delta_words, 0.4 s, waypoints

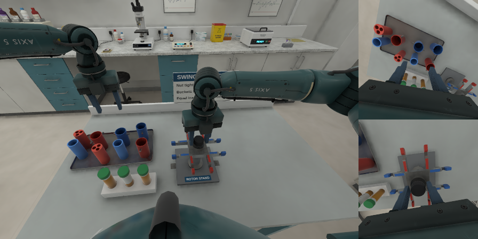R 66 360 295, 0 100 0, 98 0 19, 43. L -244 286 380, 0 100 0, 96 0 28, 57. Base. Camera 521, 0 67 74, 100 0 0

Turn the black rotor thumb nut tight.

R right 0 ccw 54 close 13 L right 0 B500500500
